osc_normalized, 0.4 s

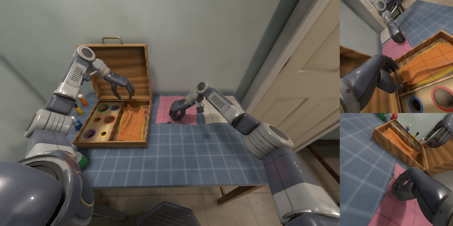R 561 94 13, -1 4 -100, -19 98 4, 0, tips 15 42 122, 20 54 124, 4 56 124, -13 53 122, -28 55 110. L 548 383 129, 0 0 -100, -34 94 0, 41, tips 15 -19 125, 21 -75 125, 4 -75 125, -13 -76 121, -27 -77 110. Base. Head 14 46. Camera 111 22 533, 67 17 -72, 25 -97 0

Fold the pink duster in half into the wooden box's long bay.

[0.005, 0.001, 0.066, 0.000, -0.006, 0.001, 0.86, 0.000, 0.000, 0.000, 0.000, 0.000, 0.000, 0.000, 0.000, 0.000, 0.000, -0.006, 0.000, -0.001, -0.007, 0.000, 0.002, 0.001, -0.002, 0.000, 0.000, 0.000, 0.15, 0.000, 0.000, 0.000, 0.000, 0.000, 0.000, 0.000, 0.000, 0.000, 0.000, 0.000, 0.000, 0.000, 0.000, 0.000, 0.000, 0.000, 0.000, 0.000, 0.000]
